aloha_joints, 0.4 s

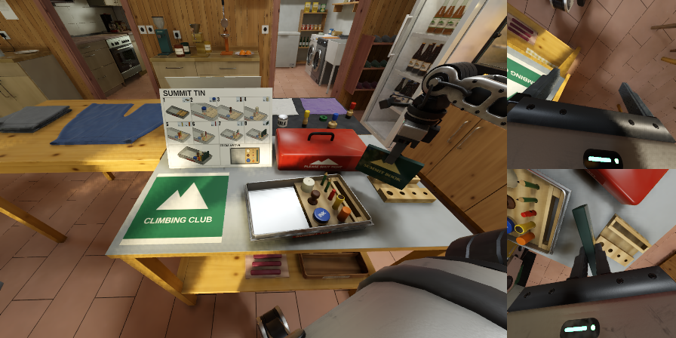R joints 103 101 -97 97 -92 96 -27, 299 -561 158, 0 -1 -100, 39 -92 1, 14. L joints 136 84 -127 127 -81 94 -138, 320 340 188, 0 0 -100, 0 100 0, 110. Torso joints 392. Base. Head -24 43. Camera 116 -34 471, 67 -30 -68, -41 -91 0
[2.365, 1.459, -2.212, 2.210, -1.417, 1.643, -2.411, 1.00, 1.803, 1.762, -1.691, 1.686, -1.609, 1.679, -0.473, 0.13, 0.392, 0.000, 0.000, 0.000, -0.424, 0.750]

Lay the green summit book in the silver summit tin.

[2.365, 1.459, -2.212, 2.210, -1.417, 1.643, -2.412, 1.00, 1.779, 1.772, -1.667, 1.876, -1.584, 1.682, 0.013, 0.00, 0.392, 0.000, 0.000, 0.000, -0.424, 0.750]
